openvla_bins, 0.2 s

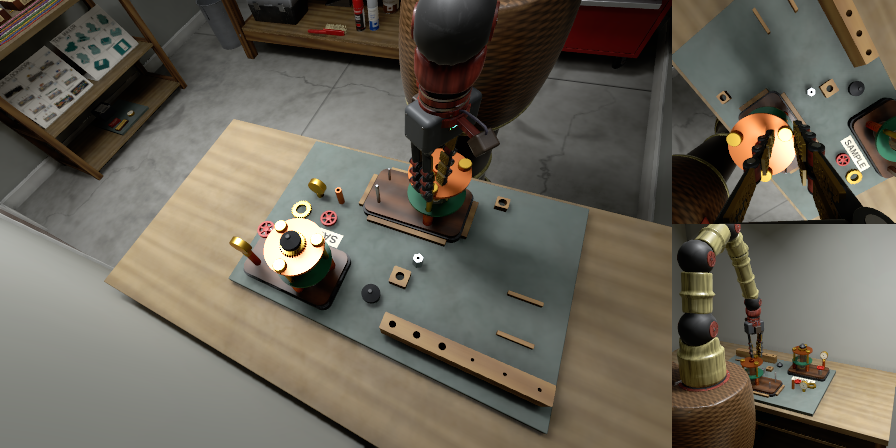R 172 -76 572, 18 48 86, -84 52 -12, 29. Base. Camera 668, -19 -49 -85

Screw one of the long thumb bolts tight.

128 127 126 113 88 59 57 128 128 128
